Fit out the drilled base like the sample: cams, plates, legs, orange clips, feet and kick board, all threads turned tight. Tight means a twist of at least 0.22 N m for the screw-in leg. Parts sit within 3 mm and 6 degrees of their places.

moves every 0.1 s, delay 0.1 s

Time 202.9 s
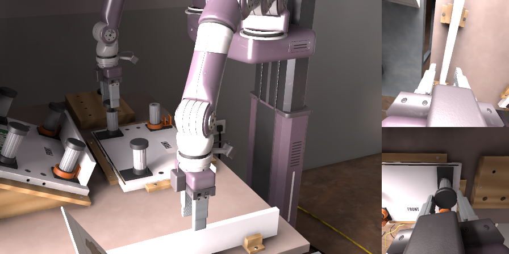C523 R433635604500600500443500582051e459516622 L501641451500600500460500591044e518533495

R501510501
R500511501
R500509501
hold
hold
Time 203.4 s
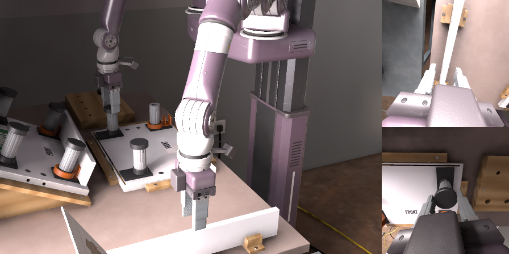C523 R433639604500600500443500582051e458519621 L501641451500600500460500591044e518533495

hold
hold
R500502501500500500516
hold
hold
hold
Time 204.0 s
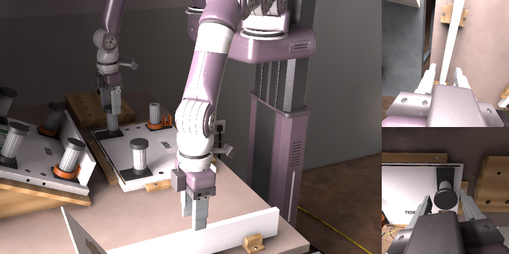C523 R433640604501600500443500582067e457520621 L501641451500600500459500591044e518533495

R501493502
R500483503500499501500
R498474512500497500504
R493470527500495500500
R490478542500495500500
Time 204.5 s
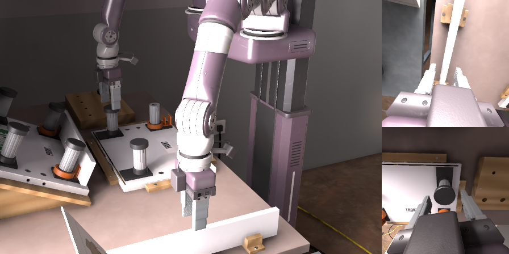C523 R432633607500600500440500580071e459512626 L501641451500600500459500591044e518533495

R488494551500495500500
R487507555500496499500
R486512556500496499500
R486513556501496500500
R486513556501496501500e490514535 Le500501500
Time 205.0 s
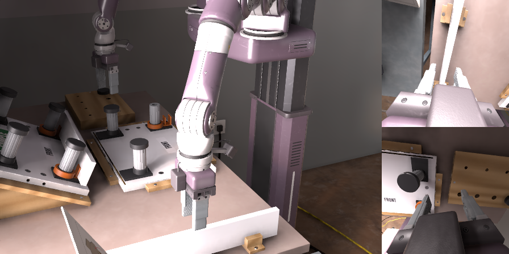C523 R425632633501600499434501575071e452512643 L501641451500600500459500591044e518533495

R486513556501496501500
R487513556501496500500
R486513556501496500500
R486514556500496500500
R486513556500495501500
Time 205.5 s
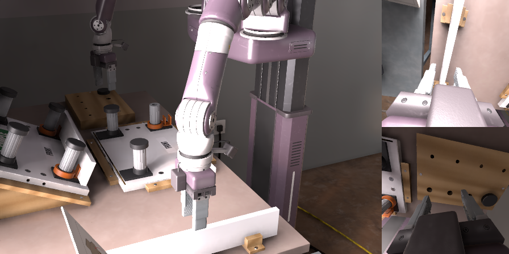C523 R418639661500600499429501570071e448520662 L501641451500600500459500591044e518533495

R486513556501495501500
R486513555501496500500
R487513552501497500500
R489510544501497501500
R493507531
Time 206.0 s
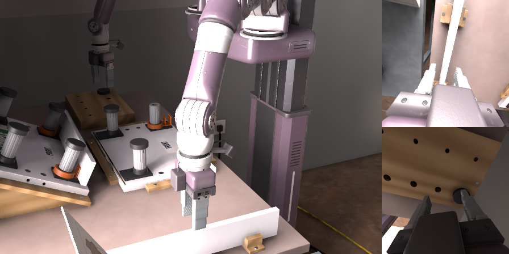C523 R411645686501600499424501565071e446529676 L501641451500600500460500591044e518533495

R497504518501499500500
R499502508501499500500
hold
hold
hold
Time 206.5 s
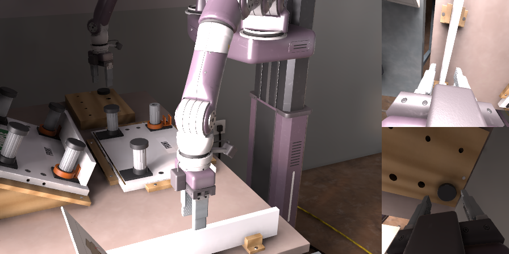C523 R409647695500600500422500563071e446533681 L501641451500600500460500591044e518533495

hold
hold
R501499500
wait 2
R501500500
hold
R501502501 L502503502
R501507503 L505511503
R501513505 L506519504
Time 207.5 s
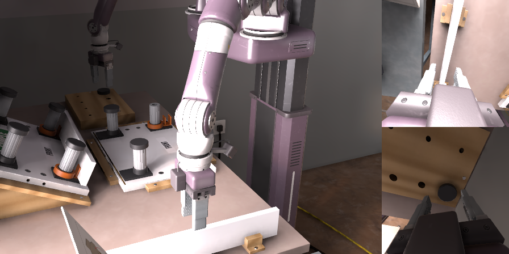C523 R409648695500600500422500563071e445534681 L501642452500600500460500591044e519534495

R500518505 L505525503
R500517503 L503523502
R501513502 L501518501
R501507501 L501509500
L501504501
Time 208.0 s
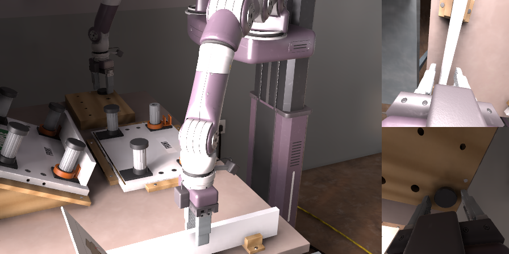C523 R409656697501600500422500563071e445541683 L503653452500600500460500591044e519543494

hold
hold
R501499500500500500460 L501499500500500500460
R501499500500500500460 L501499500500500500460
R501499500500500500460 L501499500500500500460
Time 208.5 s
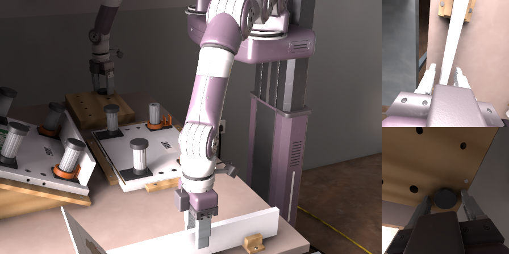C523 R409657697500600500422500563054e445541683 L503654452500600500460500591029e519544494

R500499501500500500490 L501499501500500500482
R500499500500500500490
R500499500500500500490
R501499500
hold
